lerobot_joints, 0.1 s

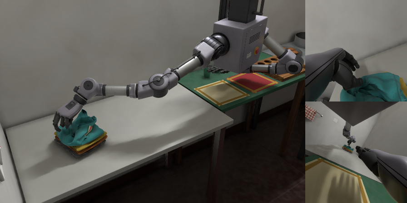R joints -61 14 141 -96 60 96, 107 -39 862, 9 60 -80, 37 72 58, 29, tips 55 104 74, 30 143 97, 5 154 102, -20 144 98, -44 122 85. L joints 21 68 46 17 -56 66, 343 947 935, 12 27 -96, 1 -96 -27, 30, tips 15 -24 124, 22 -69 126, 5 -69 125, -11 -40 66, -27 -38 60. Torso joints 349. Base. Camera -676 1438 1703, 58 -63 -52, -74 -67 -2
{"right_j1.pos": -60.5, "right_j2.pos": 13.6, "right_j3.pos": 140.7, "right_j4.pos": -96.4, "right_j5.pos": 59.9, "right_j6.pos": 96.4, "right_grip.pos": 31, "right_thumb_x.pos": 55.3, "right_thumb_y.pos": 103.9, "right_thumb_z.pos": 74.0, "right_index_x.pos": 30.2, "right_index_y.pos": 142.8, "right_index_z.pos": 97.4, "right_middle_x.pos": 5.0, "right_middle_y.pos": 153.7, "right_middle_z.pos": 102.2, "right_ring_x.pos": -20.1, "right_ring_y.pos": 144.4, "right_ring_z.pos": 97.9, "right_little_x.pos": -44.3, "right_little_y.pos": 122.0, "right_little_z.pos": 85.3, "left_j1.pos": 21.5, "left_j2.pos": 67.6, "left_j3.pos": 46.1, "left_j4.pos": 17.5, "left_j5.pos": -55.5, "left_j6.pos": 65.6, "left_grip.pos": 31, "left_thumb_x.pos": 14.7, "left_thumb_y.pos": -24.2, "left_thumb_z.pos": 124.2, "left_index_x.pos": 22.5, "left_index_y.pos": -69.2, "left_index_z.pos": 125.7, "left_middle_x.pos": 5.0, "left_middle_y.pos": -69.4, "left_middle_z.pos": 125.5, "left_ring_x.pos": -11.3, "left_ring_y.pos": -40.1, "left_ring_z.pos": 65.9, "left_little_x.pos": -27.1, "left_little_y.pos": -38.0, "left_little_z.pos": 59.6, "t1.pos": 348.6, "forward.pos": 0.0, "left.pos": 0.0, "turn_left.pos": 0.0}

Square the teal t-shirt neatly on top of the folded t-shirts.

{"right_j1.pos": -60.6, "right_j2.pos": 13.6, "right_j3.pos": 140.7, "right_j4.pos": -96.4, "right_j5.pos": 59.9, "right_j6.pos": 96.3, "right_grip.pos": 30, "right_thumb_x.pos": 55.3, "right_thumb_y.pos": 103.8, "right_thumb_z.pos": 74.1, "right_index_x.pos": 30.2, "right_index_y.pos": 142.6, "right_index_z.pos": 97.6, "right_middle_x.pos": 5.0, "right_middle_y.pos": 153.4, "right_middle_z.pos": 102.4, "right_ring_x.pos": -20.1, "right_ring_y.pos": 143.7, "right_ring_z.pos": 97.9, "right_little_x.pos": -44.3, "right_little_y.pos": 122.0, "right_little_z.pos": 85.4, "left_j1.pos": 22.0, "left_j2.pos": 66.8, "left_j3.pos": 45.6, "left_j4.pos": 16.9, "left_j5.pos": -56.0, "left_j6.pos": 65.0, "left_grip.pos": 31, "left_thumb_x.pos": 14.8, "left_thumb_y.pos": -24.5, "left_thumb_z.pos": 124.2, "left_index_x.pos": 22.3, "left_index_y.pos": -68.8, "left_index_z.pos": 125.7, "left_middle_x.pos": 5.0, "left_middle_y.pos": -69.0, "left_middle_z.pos": 125.4, "left_ring_x.pos": -11.4, "left_ring_y.pos": -40.1, "left_ring_z.pos": 66.1, "left_little_x.pos": -27.1, "left_little_y.pos": -38.0, "left_little_z.pos": 59.7, "t1.pos": 348.6, "forward.pos": 0.0, "left.pos": 0.0, "turn_left.pos": 0.0}
